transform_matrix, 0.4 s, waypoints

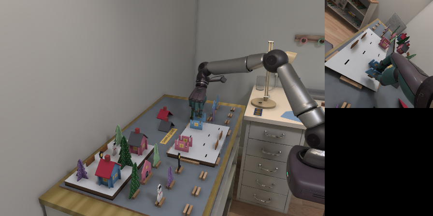R 575 -123 88, 0 6 -100, 0 100 6, 0, tips 15 37 124, 24 51 125, 6 51 125, -10 43 56, -22 42 51. Base. Camera 282 1044 631, 36 -85 -39, -92 -39 0
matrix: -1.000 0.003 0.002 0.575 0.003 0.998 0.063 -0.123 -0.002 0.063 -0.998 0.088; gripper: 0.000; thumb: 0.015 0.037 0.124; index: 0.024 0.051 0.125; middle: 0.006 0.051 0.125; ring: -0.010 0.043 0.056; little: -0.022 0.042 0.051
base: 0.000 0.000 0.000

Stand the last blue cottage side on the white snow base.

matrix: -0.998 0.045 0.035 0.577 0.047 0.997 0.058 -0.121 -0.032 0.060 -0.998 0.082; thumb: 0.018 0.053 0.118; index: 0.021 0.041 0.121; middle: 0.005 0.044 0.121; little: -0.021 0.042 0.051
